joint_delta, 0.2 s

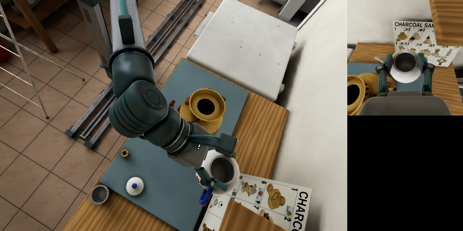R joints 50 100 259 260 49 -68 118, 859 -725 343, 84 8 -53, 9 -100 0, 61. Torso joints 658. Camera 746 -832 718, -10 39 -91, 88 47 11

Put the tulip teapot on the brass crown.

R498531474474489495535486
